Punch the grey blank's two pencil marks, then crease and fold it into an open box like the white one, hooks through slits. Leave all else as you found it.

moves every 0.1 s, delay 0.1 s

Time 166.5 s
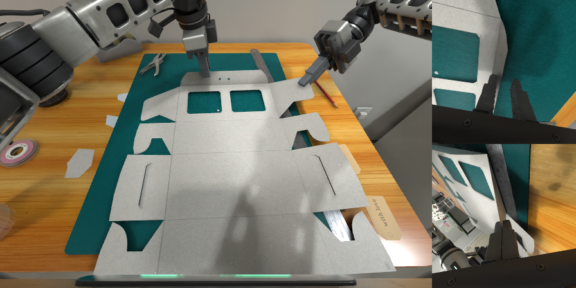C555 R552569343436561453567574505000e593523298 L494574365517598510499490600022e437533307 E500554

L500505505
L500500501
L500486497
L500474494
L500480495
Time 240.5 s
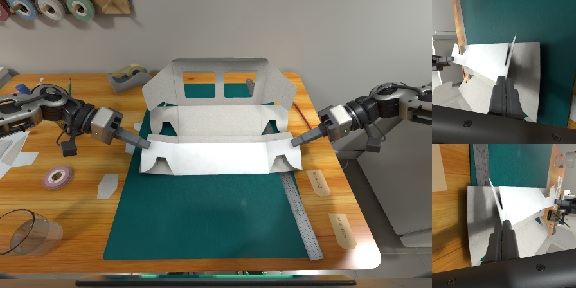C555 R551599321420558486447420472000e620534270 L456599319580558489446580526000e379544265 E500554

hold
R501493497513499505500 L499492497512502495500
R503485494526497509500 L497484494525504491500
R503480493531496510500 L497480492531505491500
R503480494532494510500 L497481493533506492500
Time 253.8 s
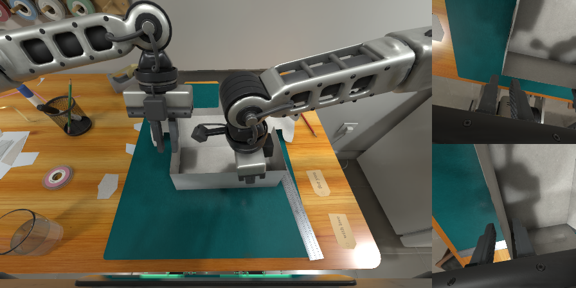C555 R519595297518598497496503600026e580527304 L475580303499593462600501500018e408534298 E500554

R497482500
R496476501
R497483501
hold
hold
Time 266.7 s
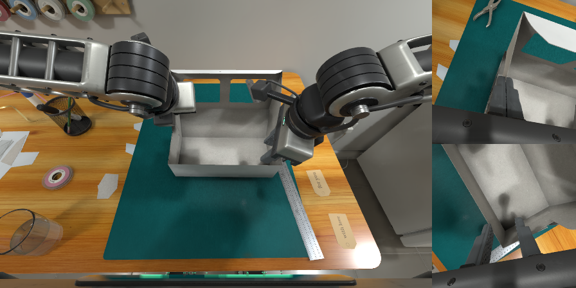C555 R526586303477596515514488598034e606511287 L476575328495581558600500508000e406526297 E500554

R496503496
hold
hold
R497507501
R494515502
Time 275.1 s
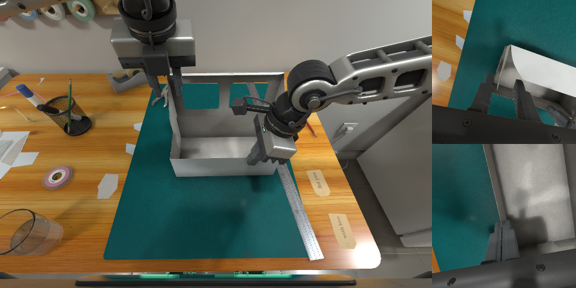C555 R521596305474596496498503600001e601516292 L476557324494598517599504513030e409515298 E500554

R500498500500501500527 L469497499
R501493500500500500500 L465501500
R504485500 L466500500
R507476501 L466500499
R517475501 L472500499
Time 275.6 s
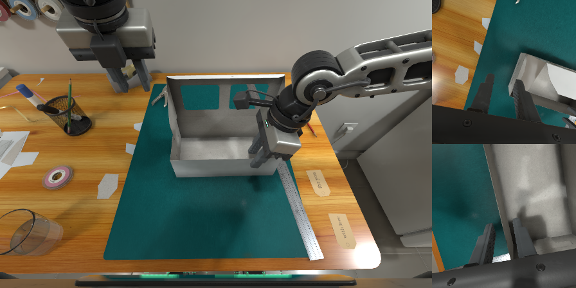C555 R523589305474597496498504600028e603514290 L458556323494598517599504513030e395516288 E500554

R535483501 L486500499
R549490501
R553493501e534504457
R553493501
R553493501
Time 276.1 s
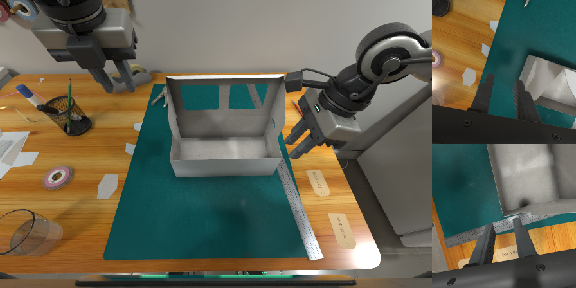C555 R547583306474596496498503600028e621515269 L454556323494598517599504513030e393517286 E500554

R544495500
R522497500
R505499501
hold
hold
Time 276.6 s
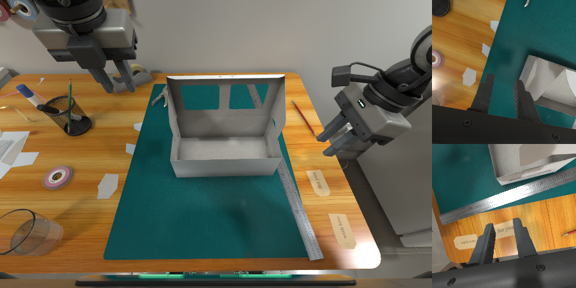C555 R559581306474597496498504600028e625518259 L454556323494598517599504513030e393517286 E500554

R502484499498518502500 L502516524507509490500
R505468498496536505503 L504531547515517480500
R505462497495542506500 L503538554520519479500
R505464497495542506505 L503538553523517482503e483530478
R506466498495542506500 L502540551525513486500e489527483
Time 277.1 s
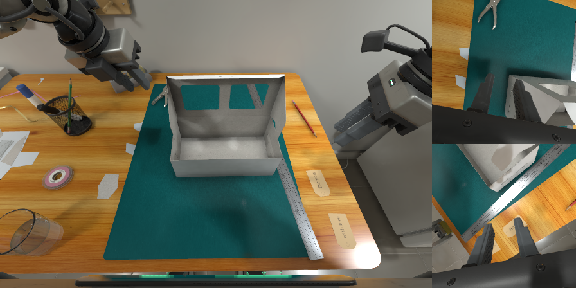C555 R561566305467594507553512584036e628520249 L456571345527588539596477485033e385530278 E500554

R506467498495542506500 L500542549527510491500e496528490
R506467499495541506500 L498544547527507497500e503528498
R506467499496541506500 L497545545527505502500
R507468498497542506500 L497547543526503508500
R507470499497540506500 L498545537522501512500
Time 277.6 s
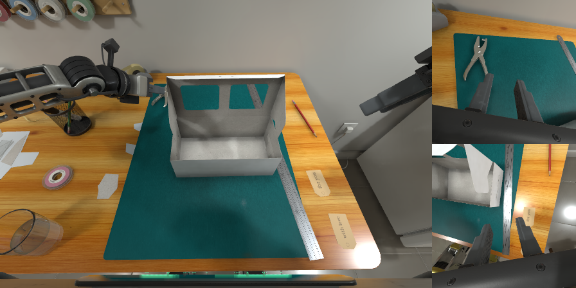C555 R564548304470592527594525521036e630521241 L455595370536561571592489463033e388546278 E500554

R504481500498525504500 L499528522514500508500
R501494500 L499510508506500503500
hold
L500500500
L500502500
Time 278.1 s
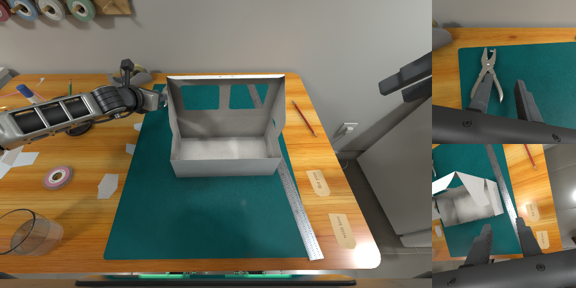C555 R565543304473591531596528500036e630520241 L455602376532554578592500462033e393554279 E500554

L502510504
L503518507
L503520506
L501516503
L500509501
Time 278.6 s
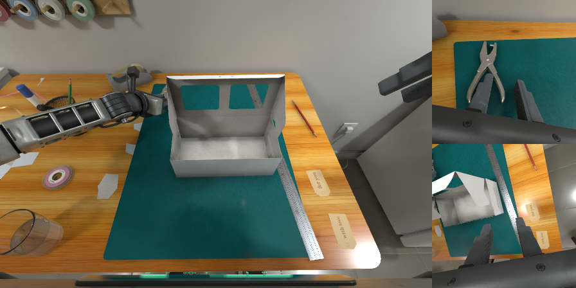C555 R565543304473591531596528500036e630520241 L456610378532554578592500462033e396558280 E500554

hold
hold
L500500499500500500488
hold
L500500500
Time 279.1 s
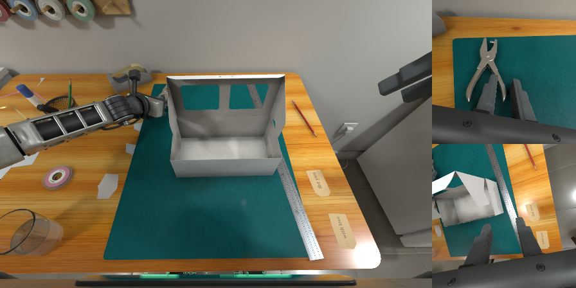C555 R565543304473591531596528500036e630520242 L456611378532554578592500462021e397559280 E500554

hold
L500500501500500500489
L500500500
L501500500500500500497
L500500500
L500500500500500500497
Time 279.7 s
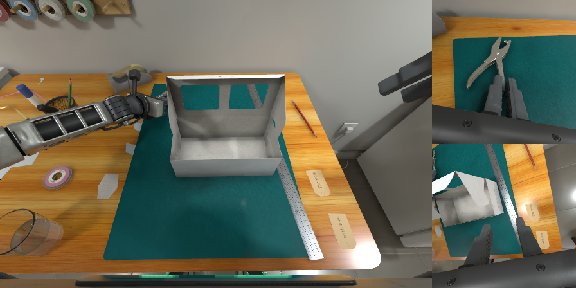C555 R565543304473591531596528500036e630520242 L456611378532554578592500462007e397559280 E500554

hold
hold
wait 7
L500491500
L499480498500501500500e492484502
L495467493500502500500
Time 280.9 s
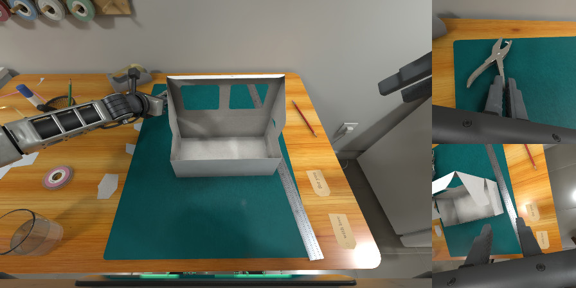C555 R565543304473591531596528500036e630520241 L456607377532554578592500461007e395556280 E500554

L491460488500504500500
L489455484500505500500
L488453483500506500500
L487453482500506500500
L486454481500506500500e481466481
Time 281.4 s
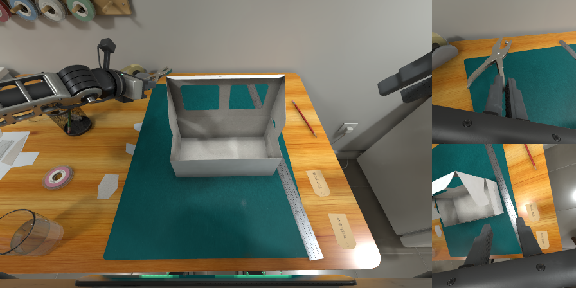C555 R565543304473591531596528500036e630520241 L449583369539554574589501454007e383539273 E500554

L485456479500505500500
L483457477500505500500
L481460475500505500500
L480461473500505500500
L479462472500505500500
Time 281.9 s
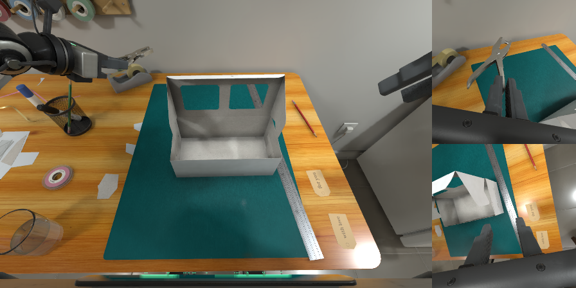C555 R565543304473591531596528500036e630520241 L440560356545555570584500446007e374527258 E500554

L478462471500505500500
L477463471500505499500
L477463470500504499500
L477463471501504500500
L479465473501504500500
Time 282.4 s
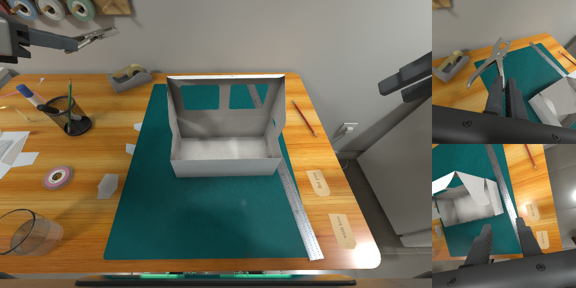C555 R565543304473591531596528500036e630520242 L427540340551554567579500439007e370525239 E500554

L487478483500503500500
hold
hold
hold
B499500500
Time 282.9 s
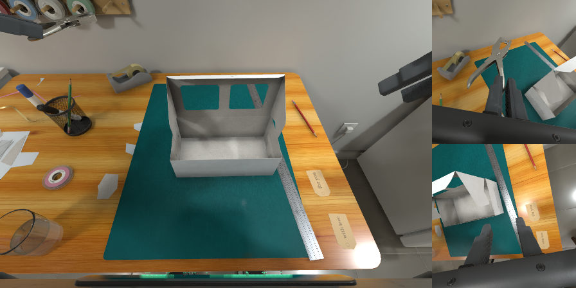C555 R565543304473591531596528500036e630520241 L424535335553555565578500437007e370525235 E500554

B498500497
B496500491
B494500484
B492500478
B489500473
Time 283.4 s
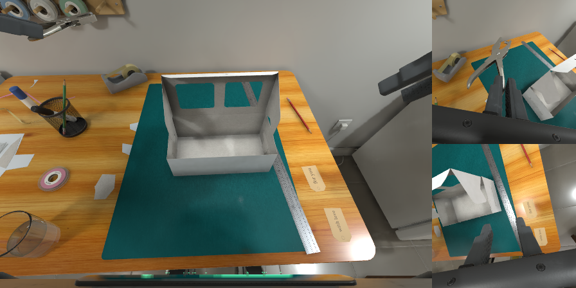C555 R565543304473591531596528500036e630520241 L424535336553555565578500437007e370525235 E500554

R501500499 B486501467
B484501460
L501499500 B483501454
B481501450
B478501445
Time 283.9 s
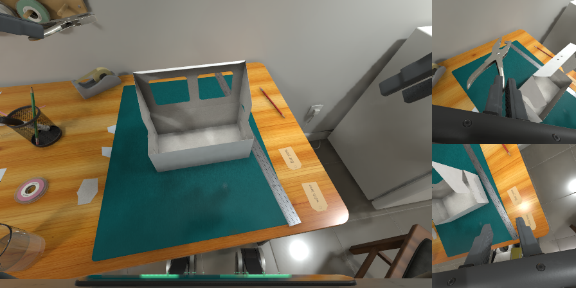C555 R566543304473591531596528500036e630520241 L424535336553555565578500437007e370525235 E500554

B476501440
B475501435
B473502432
L500500500 B471502428
B470502425
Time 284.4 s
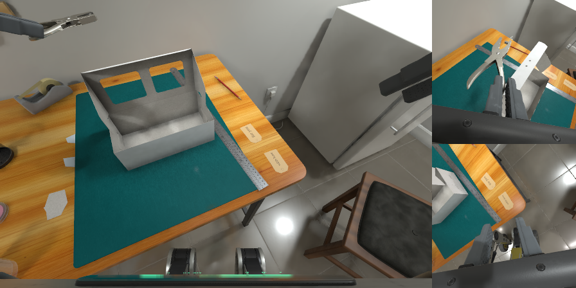C555 R566543304473591531596528500036e630521241 L424535336553555565578500437007e370525235 E500554

B470502422
R500500500500501500500 B469502420
L500500500 B468502418
B467503417
B467503416
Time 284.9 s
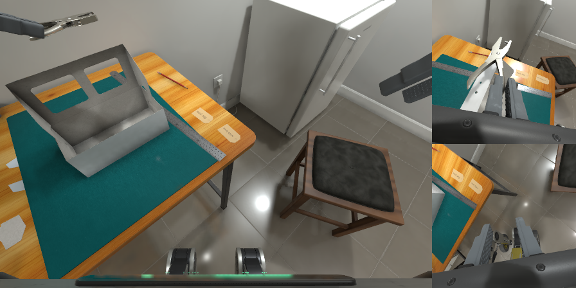C555 R566543304473591532596529499036e629521241 L424535336553555565578500437007e370525235 E500554

R500500500 B467503415
B467502415
B467502416
B468503418
B468503419
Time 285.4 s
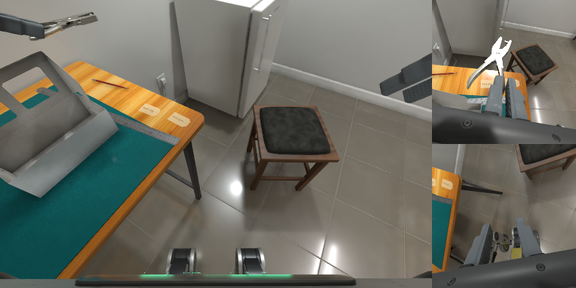C555 R566543304473591532596529499036e629521241 L424535336553555565578500437007e370525235 E500554

B469502421
B470502423
B471502426
B472502429
B474501433
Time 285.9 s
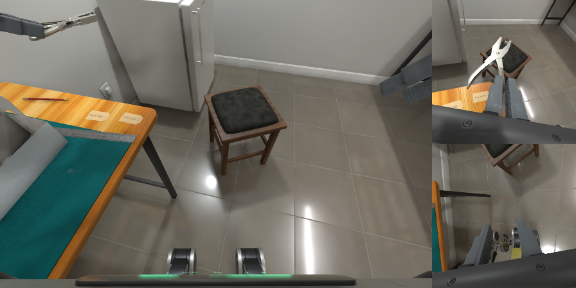C555 R566543304473591532596528499036e630521241 L424535336553555565578500437007e370525235 E500554

B476501438
B477501442
R499500500 L499500499 B479501447
B481501452
B483501457
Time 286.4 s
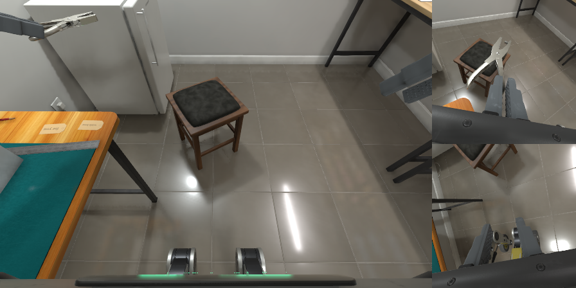C555 R566543304473591532596528499036e630521241 L424535336553555565578500437007e370525235 E500554

B485501462
R500500500500499500500 B488500469
R499500501 L499500500 B490500475
B493500481
B495500487
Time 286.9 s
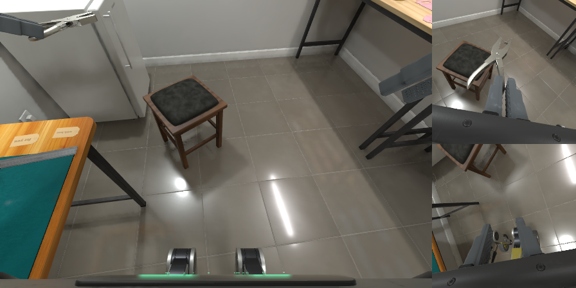C555 R565543304473591532596529500036e630521241 L424535335553555565578500437007e370525235 E500554

L499500500 B497500494
B496500501
B490500511
B480500523
R499499499 L499499498 B469499534
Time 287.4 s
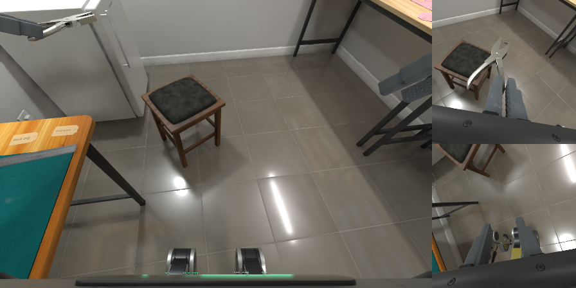C555 R565543304473591531596529500036e630520241 L424535335553555565578500437007e370525234 E500554

B459498544
L499499498 B452498553
B445497560
B440496566
R500500499 B436496570
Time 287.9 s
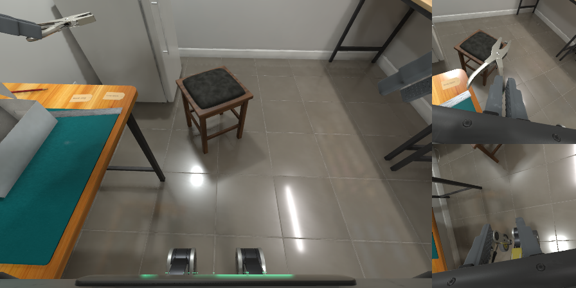C555 R565543304473591531596528500036e630520241 L424535335553555565578500437007e370525234 E500554

R500500500 B433496573
B433495574
L500499499 B434495573
B436496570
B440496566
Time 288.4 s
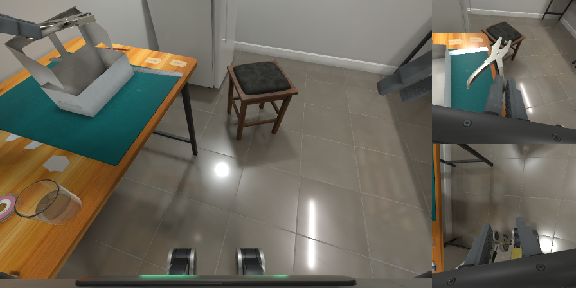C555 R565543304473591531596528500036e630520242 L423535335553555565578500437007e370525234 E500554

B446497560
B453498553
L501501502 B461498544
R501500500 B470499533
L502500502 B480500522
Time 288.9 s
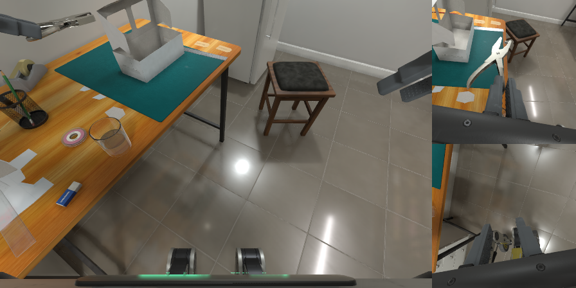C555 R565543304473591532596528500036e630520242 L424535335553554565578500437007e370525235 E500554

B490500511
R500501501 L501501502
hold
hold
hold
